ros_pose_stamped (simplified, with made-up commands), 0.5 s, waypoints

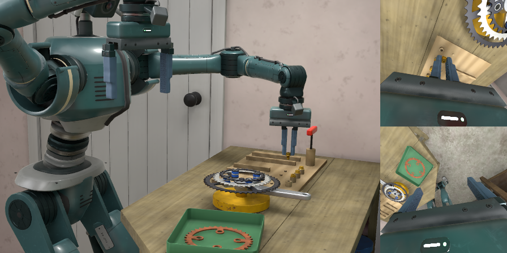R 436 -400 1206, 0 1 -100, -39 -92 0, 110. L 555 216 970, 0 0 -100, -97 -24 0, 12. Base. Camera 945 -1261 1339, -42 89 -20, 90 43 1
right_pose: {position: {x: 0.4356, y: -0.4000, z: 1.2056}, orientation: {x: -0.980, y: 0.197, z: 0.003, w: 0.003}}
right_gripper: {position: 0.1100}
left_pose: {position: {x: 0.5551, y: 0.2155, z: 0.9697}, orientation: {x: 0.788, y: -0.616, z: -0.001, w: 0.001}}
left_gripper: {position: 0.0118}
base: {forward: 0.0000, left: 0.0000, turn_left: 0.000}

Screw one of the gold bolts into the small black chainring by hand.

right_pose: {position: {x: 0.4358, y: -0.4000, z: 1.2057}, orientation: {x: -0.980, y: 0.197, z: 0.003, w: 0.003}}
left_pose: {position: {x: 0.5400, y: 0.1687, z: 0.9765}, orientation: {x: 0.989, y: -0.149, z: -0.002, w: 0.001}}
left_gripper: {position: 0.0083}
base: {forward: 0.0001, left: 0.0000, turn_left: 0.000}
